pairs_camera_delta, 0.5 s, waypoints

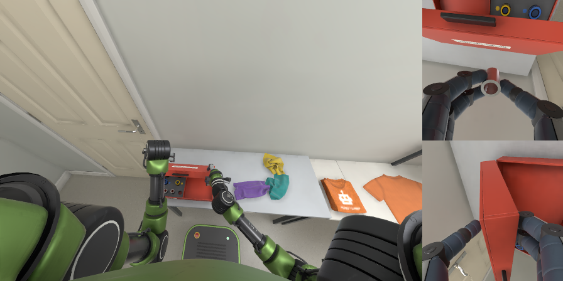R -16 187 794, -30 2 95, -6 100 -4, 28, tips 0 -23 146, 12 22 147, -12 22 147. L -223 92 731, 17 26 95, -98 -1 17, 13, tips 0 16 145, 12 -15 146, -12 -14 147. Base. Camera 941, 0 -59 -81

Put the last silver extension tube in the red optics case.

R: position x=+2 y=-40 z=+10 rotation rx=-12.9 ry=-0.4 rz=+0.4 grip=-1 thumb thumb_x=+0 thumb_y=+1 thumb_z=+0 index index_x=+0 index_y=+0 index_z=+0 middle middle_x=+0 middle_y=-1 middle_z=-1 | L: position x=-37 y=+59 z=-29 rotation rx=-2.7 ry=-0.8 rz=+0.6 grip=-13 thumb thumb_x=+0 thumb_y=-14 thumb_z=-5 index index_x=+0 index_y=+11 index_z=-4 middle middle_x=+0 middle_y=+11 middle_z=-4 | base forward=+0 left=+0 turn_left=+0.0
